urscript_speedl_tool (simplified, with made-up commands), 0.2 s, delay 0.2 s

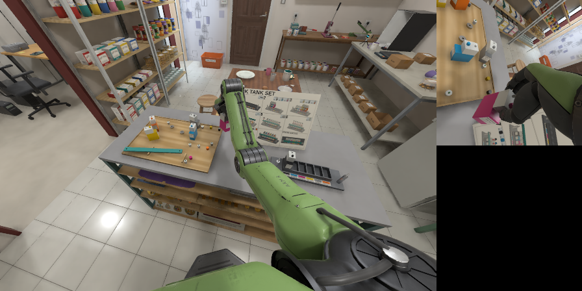R 34 464 619, 26 96 9, -53 6 85, 35, tips 15 22 124, 24 73 126, 6 73 125, -10 44 56. Base. Camera 643, 0 75 66, 100 0 0

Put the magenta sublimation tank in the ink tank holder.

speedl(in_tool([-0.003, -0.003, 0.001, 0.00, 0.00, 0.00]), a=5)
rq_move(200)
set_thumb([0.000, -0.005, 0.002])
set_index([0.000, 0.005, 0.004])
set_middle([0.002, 0.005, 0.002])
set_ring([0.000, 0.000, 0.000])
set_base([0.000, 0.000, -0.47])
